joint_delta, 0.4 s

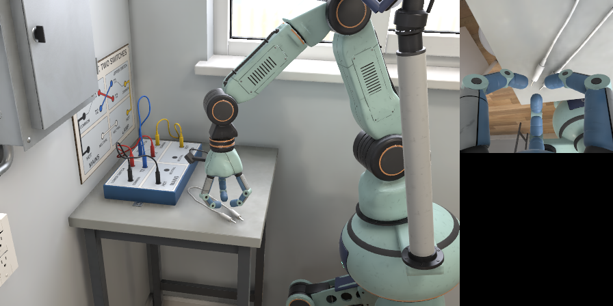R joints -21 4 117 1 49 153, 346 151 843, -7 7 -100, -68 -73 0, 26, tips 0 -21 132, 18 11 133, -18 11 133. Torso joints 108. Base. Camera 167 1156 1465, 15 -89 -43, -99 -17 1

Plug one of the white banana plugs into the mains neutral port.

R502523528489446504501t500500500i500500500m500500500
